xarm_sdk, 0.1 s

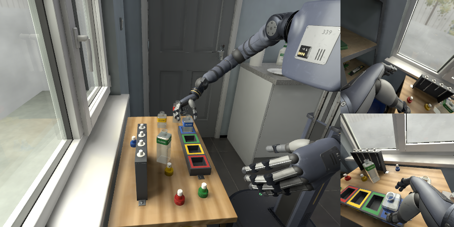R 451 -291 97, 10 66 -74, 99 -15 0, 71, tips 14 1 124, 24 87 125, 6 87 125, -10 40 59, -21 39 53. L 489 272 286, 41 -71 -57, -86 -50 0, 96, tips 15 12 123, 21 -106 124, 4 -106 125, -13 -107 122, -28 -104 102. Camera 776 546 556, -25 -86 -44, -97 26 3
right.set_servo_cartesian([451.1, -291.5, 97.5, -179.8, -42.2, 81.4])
right.set_gripper_position(629)
right.move_thumb(14.4, 1.2, 124.4)
right.move_index(23.7, 87.2, 125.4)
right.move_middle(6.2, 87.2, 125.2)
right.move_ring(-9.8, 40.0, 58.8)
right.move_little(-21.4, 39.3, 53.1)
left.set_servo_cartesian([488.9, 272.4, 286.0, -180.0, -55.1, -59.7])
left.set_gripper_position(850)
left.move_thumb(15.0, 12.0, 123.1)
left.move_index(21.1, -105.6, 124.2)
left.move_middle(4.0, -106.2, 125.3)
left.move_ring(-12.5, -106.9, 121.5)
left.move_little(-28.1, -104.4, 102.2)

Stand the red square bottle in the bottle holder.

right.set_servo_cartesian([447.9, -313.7, 134.9, -179.5, -43.3, 80.6])
right.set_gripper_position(671)
right.move_thumb(15.4, 0.9, 124.4)
right.move_index(23.7, 91.4, 125.2)
right.move_middle(6.2, 91.2, 125.1)
right.move_ring(-9.9, 40.8, 62.3)
right.move_little(-21.3, 38.9, 55.0)
left.set_servo_cartesian([488.6, 272.1, 286.2, -179.9, -55.1, -59.7])
